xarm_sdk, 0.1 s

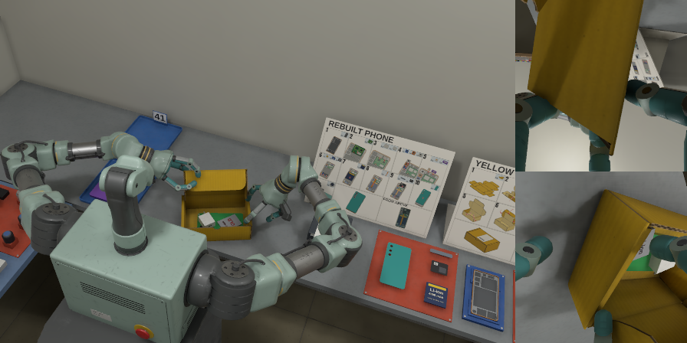R 525 -114 872, -14 47 -87, -24 84 49, 89, tips 0 -52 146, 46 26 147, -44 28 147. L 491 77 984, 23 -87 -44, 76 44 -47, 27, tips 0 28 144, 12 -14 141, -14 -10 141. Base. Camera -528 -425 2151, 68 20 -71, 34 -94 6
right.set_servo_cartesian([525.4, -113.7, 872.1, 150.7, 0.0, -163.9])
right.set_gripper_position(533)
right.move_thumb(0.0, -52.5, 146.2)
right.move_index(45.8, 26.0, 146.6)
right.move_middle(-44.4, 28.3, 146.9)
left.set_servo_cartesian([491.4, 76.7, 983.8, -132.6, 49.8, 159.8])
left.set_gripper_position(162)
left.move_thumb(0.0, 28.3, 144.1)
left.move_index(12.1, -14.4, 140.7)
left.move_middle(-14.3, -10.1, 141.0)
base.move(0.0, 0.0, 0.0)

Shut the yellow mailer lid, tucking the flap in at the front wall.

right.set_servo_cartesian([526.6, -114.5, 872.2, 150.6, -0.1, -164.3])
right.set_gripper_position(538)
right.move_thumb(0.0, -52.6, 146.2)
right.move_index(46.3, 26.1, 146.2)
right.move_middle(-47.4, 25.5, 147.0)
left.set_servo_cartesian([468.9, 70.8, 957.2, -153.0, 58.8, 142.6])
left.set_gripper_position(92)
left.move_thumb(0.0, 20.3, 143.1)
left.move_index(13.1, -7.4, 141.7)
left.move_middle(-13.3, -8.1, 142.0)
base.move(0.1, 0.0, 0.0)
